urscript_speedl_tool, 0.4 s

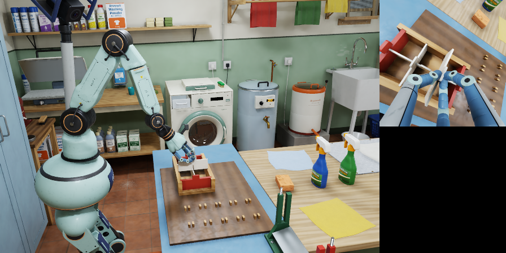R -15 643 1264, 59 80 14, 19 3 -98, 1, tips 0 -10 147, 5 5 146, -6 5 145. Base. Camera 787, -1 36 93, 100 3 0

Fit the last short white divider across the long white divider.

speedl(in_tool([-0.009, 0.001, 0.013, 0.00, 0.00, 0.00]), a=5)
rq_move(233)
set_thumb([0.000, 0.000, 0.000])
set_index([0.000, 0.000, 0.000])
set_middle([0.000, 0.000, 0.000])
set_base([0.000, 0.000, 0.000])
